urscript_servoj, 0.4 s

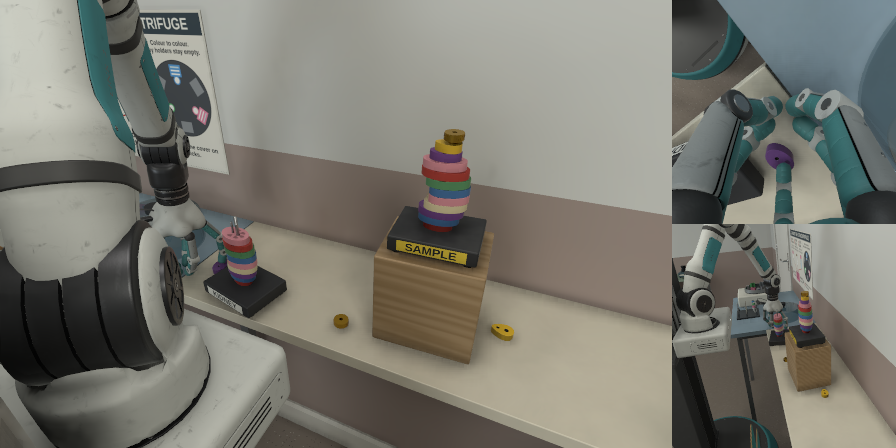R joints -40 26 122 8 33 34, 378 295 32, -6 4 -100, 100 -1 -6, 55, tips 0 -16 147, 16 -5 147, 10 13 147, -44 60 147, -16 -5 147. Torso joints 637. Camera -78 -296 523, 76 40 -51, 45 -89 -3
servoj([-0.7026, 0.4514, 2.1293, 0.1364, 0.5838, 0.5973])
rq_move(166)
set_thumb([0.000, -0.016, 0.147])
set_index([0.016, -0.005, 0.147])
set_middle([0.010, 0.013, 0.147])
set_ring([-0.044, 0.060, 0.147])
set_little([-0.016, -0.005, 0.147])
set_torso([0.637])

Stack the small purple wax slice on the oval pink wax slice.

servoj([-0.6883, 0.4818, 2.0802, 0.1538, 0.6063, 0.5659])
rq_move(168)
set_index([0.015, -0.005, 0.147])
set_ring([-0.039, 0.061, 0.147])
set_little([-0.015, -0.005, 0.147])
